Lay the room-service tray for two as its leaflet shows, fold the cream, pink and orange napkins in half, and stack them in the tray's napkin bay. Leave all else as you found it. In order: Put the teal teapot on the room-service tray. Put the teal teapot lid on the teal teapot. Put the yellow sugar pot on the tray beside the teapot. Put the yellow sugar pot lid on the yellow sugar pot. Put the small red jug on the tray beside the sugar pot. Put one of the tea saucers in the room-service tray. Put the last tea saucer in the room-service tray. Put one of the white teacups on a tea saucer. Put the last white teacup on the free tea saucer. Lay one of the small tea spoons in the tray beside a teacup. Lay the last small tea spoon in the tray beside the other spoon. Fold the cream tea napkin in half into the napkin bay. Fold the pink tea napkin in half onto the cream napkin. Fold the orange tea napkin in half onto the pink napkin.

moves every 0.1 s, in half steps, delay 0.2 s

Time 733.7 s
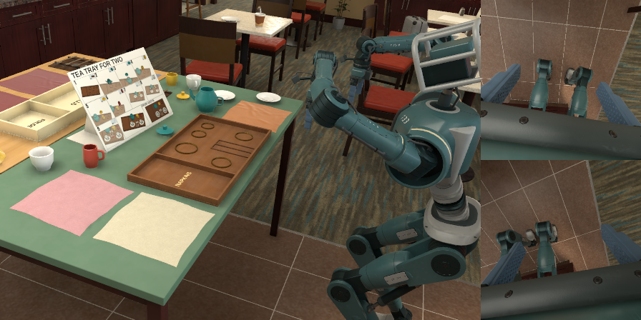C529 R633661687500600501547499588110e708601694 L577656604499600500547501588110e570611531

hold
B500499502
B501497506
B502494513
B504490519
B505487525
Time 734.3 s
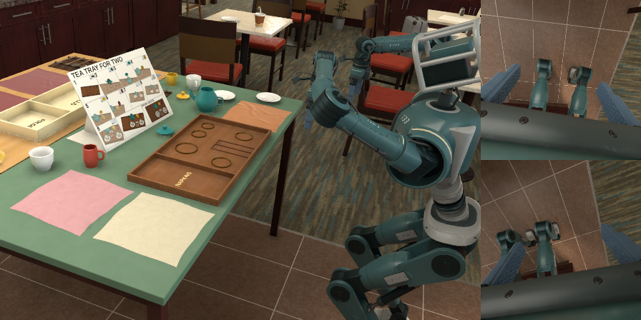C529 R632661687500600501546499589110e707601694 L577656604499600500545501589110e571611531

B506484531
B507481538
B508478543
B509476548
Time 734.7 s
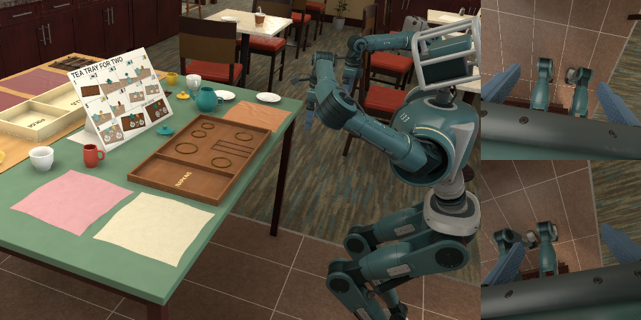C529 R624661689500600501538499593110e699601702 L576656602499600500538501593110e575611528

B510474552
B511471557
B512469561
B513467565
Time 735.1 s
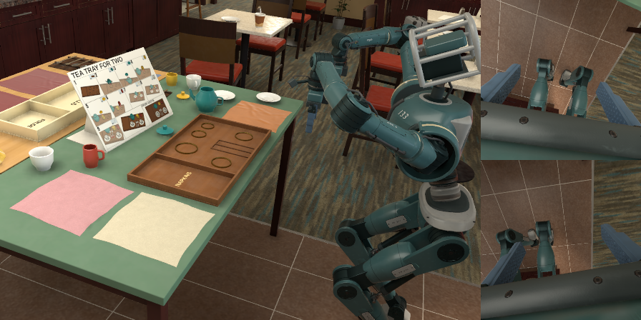C529 R606661692500600501521499598110e676601718 L574656597500600500521500598110e587611524

B514466568
B515465570
B515464572
B515463574
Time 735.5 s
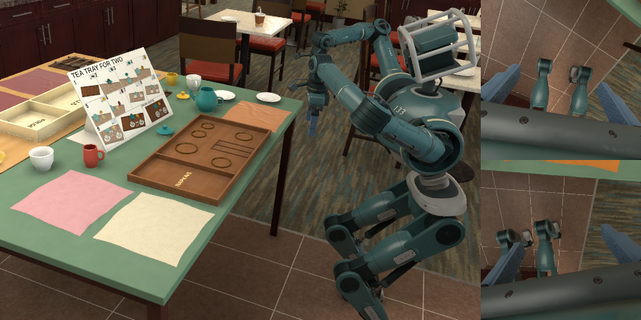C529 R587661691500600501503499600110e655601728 L573656592500600500503501600110e597611523

B516463575
B516463576
B516462576
B515462575
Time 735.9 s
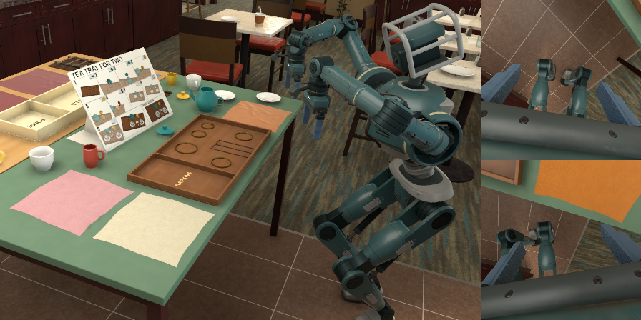C529 R561661684500600501478499597110e614601738 L573656584500600499478501597110e615611524

B515463574
B515464572
B515465570
B514467567
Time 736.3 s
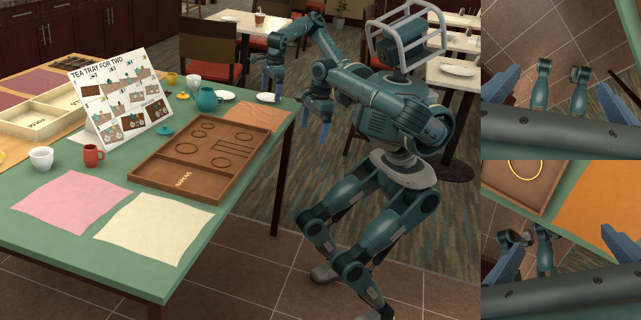C529 R543661674500600501459499591110e588601738 L574655579500600499459501591110e626611528

B513468564
B512470560
B511472556
B510474552
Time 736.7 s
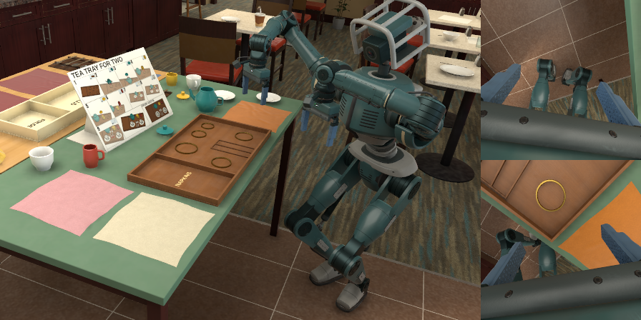C529 R527661660500600501441499581110e557601731 L576656573500600499441500581110e638611534

B509476547
B508479542
B507482537
B505485531
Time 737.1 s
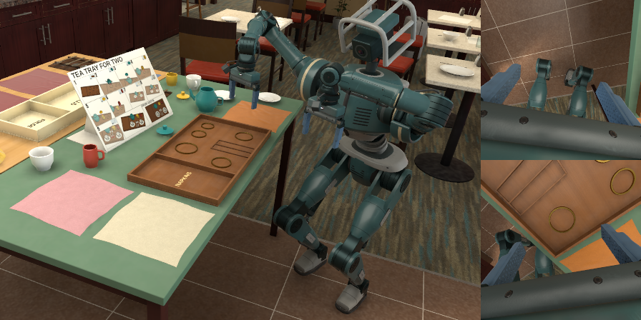C529 R516661647500600500428499570110e530601720 L579656569500600499428501570110e648611542

B504487524
B503491518
B502494512
B501497506
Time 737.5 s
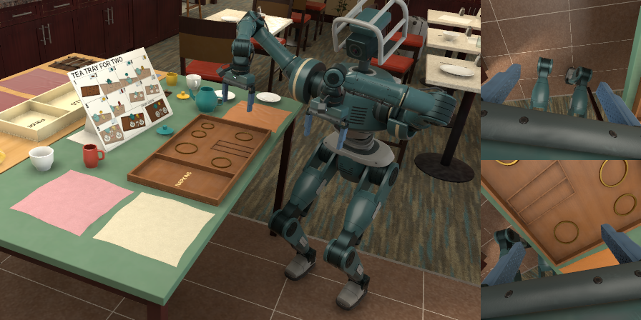C529 R512661640500600500423499564110e522601715 L581656568500600499423501564110e651611545

hold
hold
hold
B500499502
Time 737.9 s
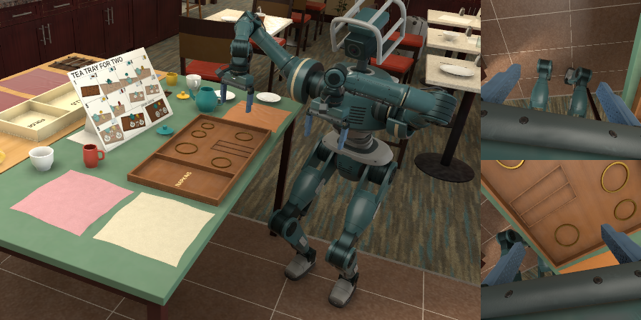C529 R511661639500600500422499563110e519601713 L581656568500600499422501563110e652611547

B500494508
B500486518
B500478528
B500473535
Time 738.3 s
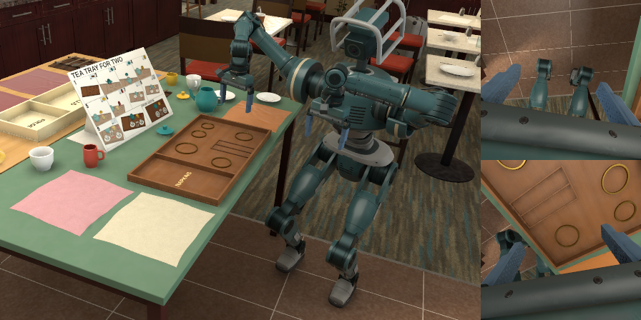C529 R510661637499600500421499561110e515601712 L582656568500600499421500561110e652611549

B501471537
B501474534
B500479527
B500487518
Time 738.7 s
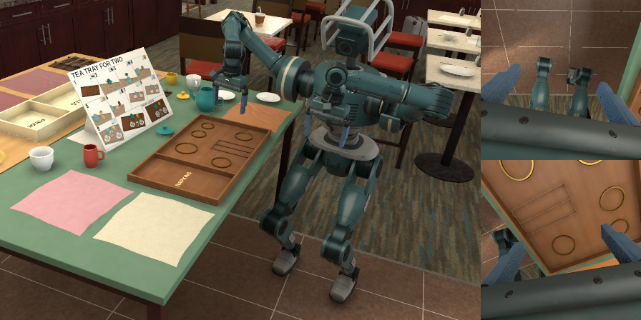C529 R504661633499600500415499553110e504601708 L582655570500600499415501553110e654611557

B500495507
hold
hold
hold
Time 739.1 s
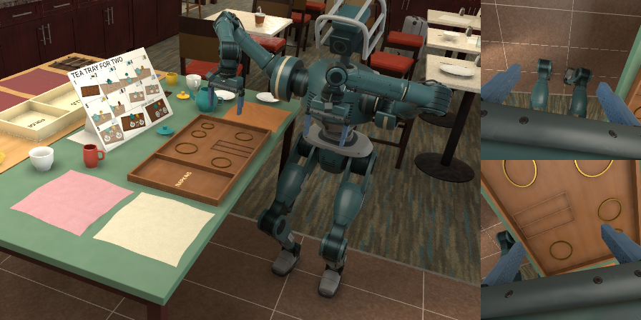C529 R501661630500600500413499549110e497601705 L582656571500600499413501549110e655611562

hold
R500500502
R498500508500504500500
R496502520500510500500
R491502535500518500500
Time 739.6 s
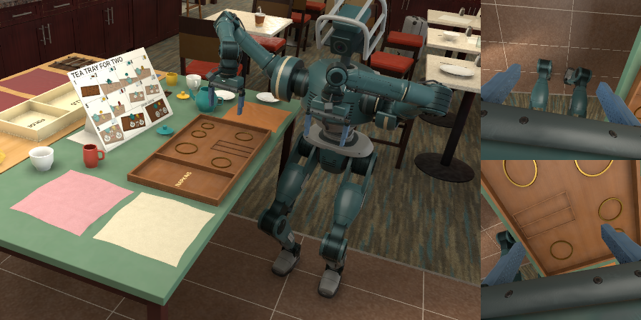C529 R501661630499600500413499549110e497601705 L582656571500600499413501549110e655611562

R489502547500524500500
R487504556500528500500
R486504562500532500500
R485504564500534500500
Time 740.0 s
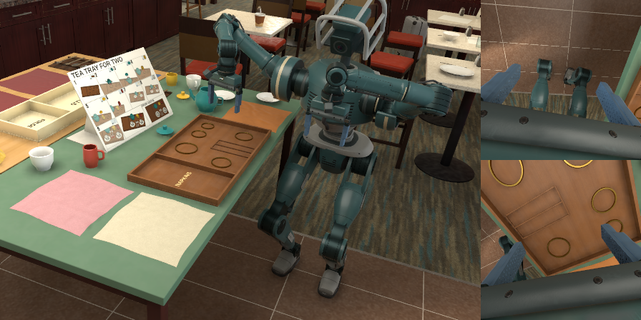C529 R500661637500600500420500560110e496606713 L582656571500600499413501549110e655611562

R485504564502532500500
R486504560502530498500e499566545
R487502555502528500500e514536544
R487502556502528500500e537498550
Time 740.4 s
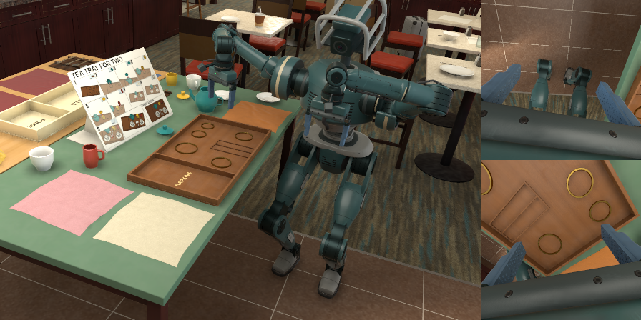C529 R496662653500600500439500579110e495624728 L582656571500600500413501549110e655611562

R486502562502532500500
R485504564500534500500
R485504564500532500500
R483504564502532500500
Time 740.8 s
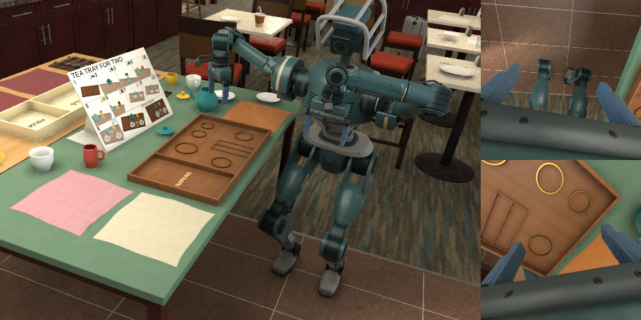C529 R493663665500600500459500591110e506621740 L582656571500600500413501549110e655611562

R483502564502532500500
R483502564500532500500
R485504564500532500500
R486504562500534500500e549500528
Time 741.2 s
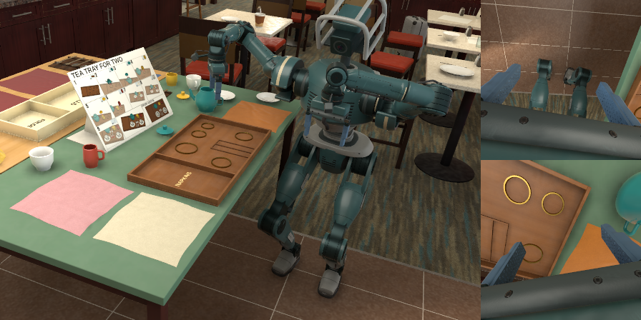C529 R489664680500600500483500599110e519617749 L582656571500600500413501549110e655611562

R486502562500534500500e544506525
R483502564502532500500
R483504564502532500500
R485504564500532500500
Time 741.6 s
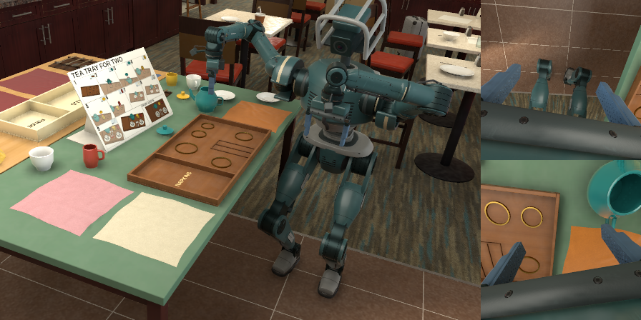C529 R485665694500600500508500600110e530617755 L582655571500600499413501549110e655611562

R485502564500532500500e536504513
R486502560500532500500e526512511
R487504555502528500500
R489504545502522500500
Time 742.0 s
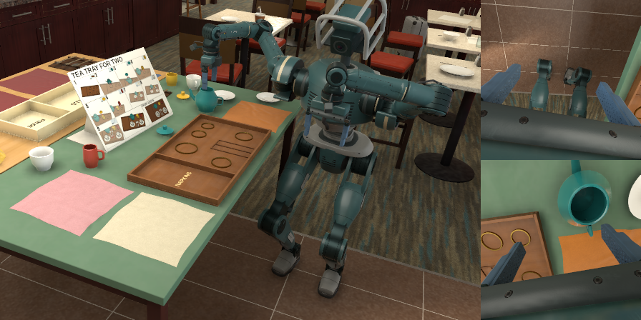C529 R482665706500600500529500596110e536618758 L582656571500600499413501549110e655611562

R492502531500516500500
R495500517500508500500
hold
hold
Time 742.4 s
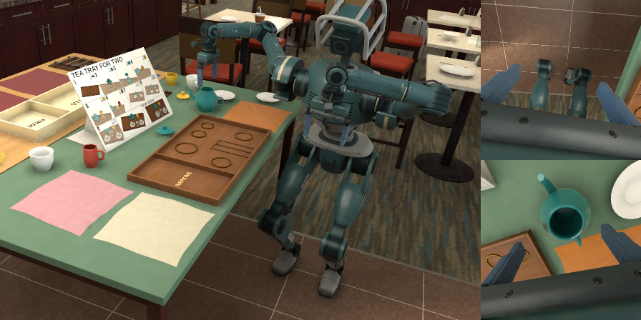C529 R480666716500600500546500589110e541619759 L582656571500600499413501549110e655611562

R500502500
R500508500
R500516502500502500500
R499526506e498524508
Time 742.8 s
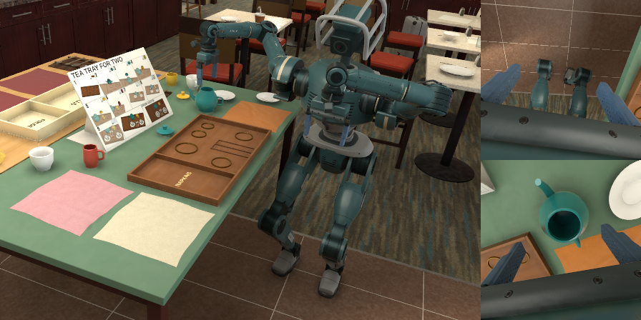C529 R480667717500600500547500588110e541619759 L582656571500600499413501549110e655611562

R500536508e497542514
R500546508e498534510
R499550506
R499552504
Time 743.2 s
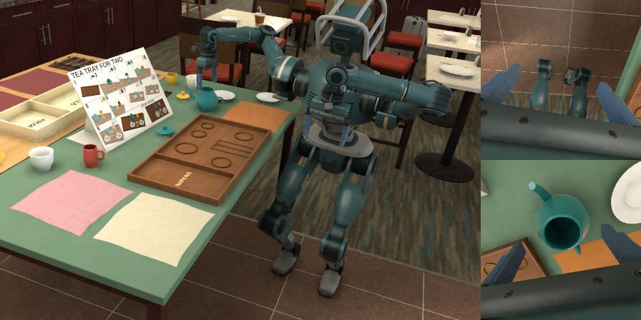C529 R479674718500600500548500588110e541625761 L582655571500600499413501549110e655611562

R500552500
R500552500
R500550500
R500546500
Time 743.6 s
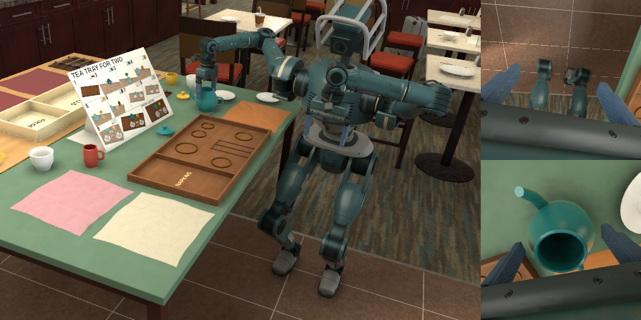C529 R479686719500600500547500588110e541627762 L582656571500600499413501549110e655611562

R500542500
R500532500
R500520500
R500508500
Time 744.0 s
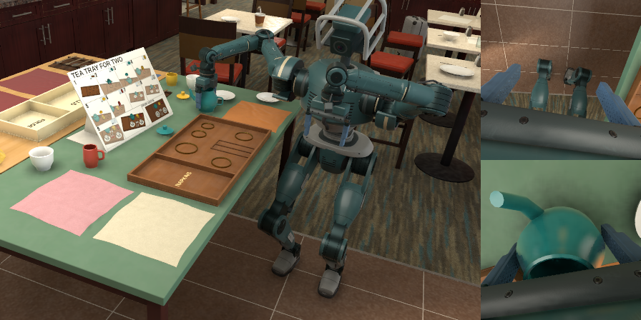C529 R479695719500600500547500588110e540629762 L582656571500600499413501549110e655611562

R500502500
hold
hold
R500500500500500500492
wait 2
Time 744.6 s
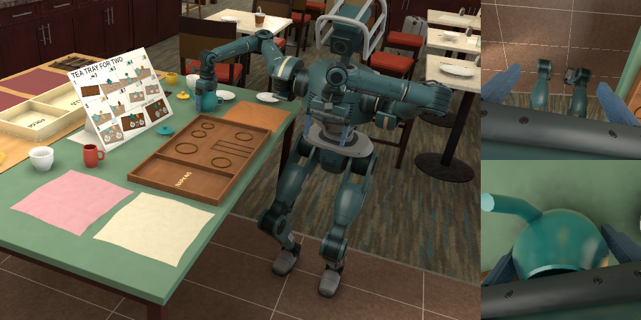C529 R479696719500600500547500588110e539629762 L582656571500600499413501549110e655611562

R500500500500500500492
hold
R500500500500500500492
hold
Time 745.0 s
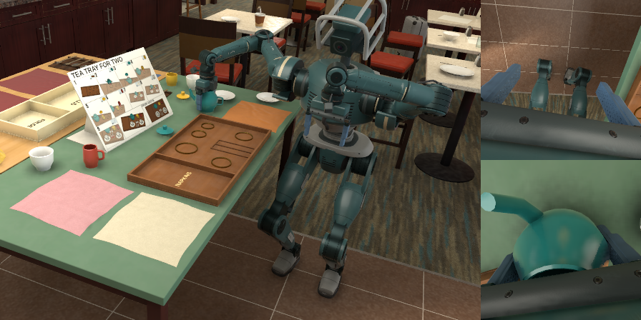C529 R479696718500600500547500588097e539629762 L582656571500600499413501549110e655611562

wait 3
R500492500e500502500
R500484500e500502500
R500470500e504498501
R500456500e504492499
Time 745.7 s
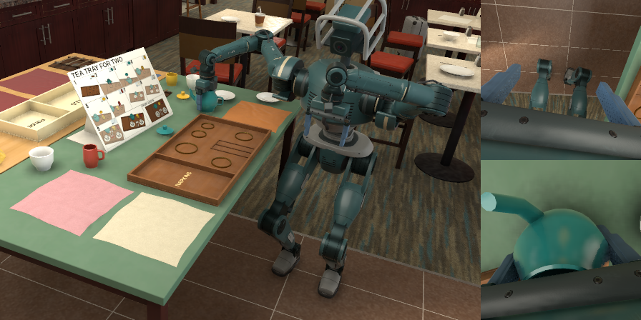C529 R479696718500600500547500588097e539629762 L582656571500600499413501549110e655611562

R501440496e499490496
R498434487502498500500
R496446469500488500500
R494464450500478498500
